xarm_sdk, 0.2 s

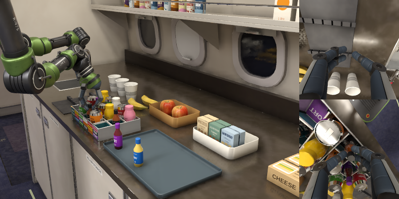R 480 1 93, -4 5 -100, -69 72 6, 11, tips 0 -14 145, 12 13 146, -12 16 146. L 636 374 127, 0 0 -100, 16 99 0, 12, tips 0 15 145, 12 -14 147, -12 -14 146. Base. Camera -192 -1174 579, 62 72 -32, 76 -65 -1
right.set_servo_cartesian([480.2, 0.6, 93.0, 176.4, 0.4, -136.4])
right.set_gripper_position(74)
right.move_thumb(0.0, -13.6, 145.3)
right.move_index(11.5, 13.2, 146.5)
right.move_middle(-11.5, 15.7, 146.2)
left.set_servo_cartesian([636.3, 373.9, 127.0, -180.0, -0.1, 170.7])
left.set_gripper_position(80)
left.move_thumb(0.0, 15.2, 145.1)
left.move_index(11.5, -13.9, 146.5)
left.move_middle(-11.5, -13.7, 146.1)
base.move(0.0, 0.0, 0.0)

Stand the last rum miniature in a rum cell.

right.set_servo_cartesian([480.3, -0.3, 112.2, 176.4, 0.4, -136.4])
right.set_gripper_position(133)
right.move_thumb(0.0, -19.6, 145.3)
right.move_index(11.5, 19.7, 146.5)
right.move_middle(-11.5, 21.8, 146.2)
left.set_servo_cartesian([636.4, 373.8, 126.9, -180.1, -0.1, 170.7])
left.set_gripper_position(81)
left.move_thumb(0.0, 14.8, 145.1)
left.move_index(11.5, -14.0, 146.5)
left.move_middle(-11.5, -13.8, 146.1)
base.move(0.0, -0.1, 0.0)
